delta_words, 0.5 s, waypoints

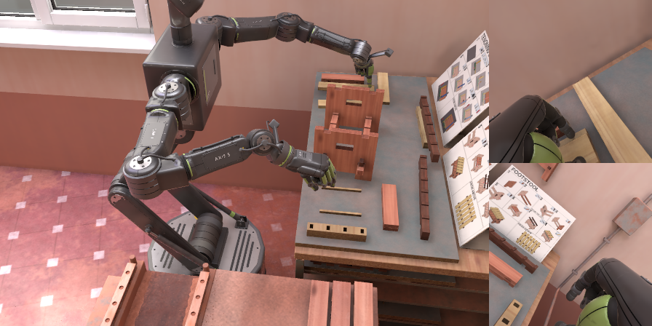R 170 931 986, 34 94 -4, 93 -34 -11, 17, tips 15 25 125, 15 69 126, 7 44 75, -10 40 66, -22 39 59. L 466 1118 1789, 20 98 -4, -20 0 -98, 14, tips 15 -26 124, 15 -68 125, 7 -43 70, -10 -41 62, -21 -40 56. Base. Camera 1972, -3 65 76, 100 4 0

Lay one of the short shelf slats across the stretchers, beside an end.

R right 0 close 1t500500500i499500500m500500500r500500500l500500500 L left 38 up 17 away 36 tipaway 1 tipleft 4 open 20t500514501i500487501m500500505r500501504l500500503 B500500500
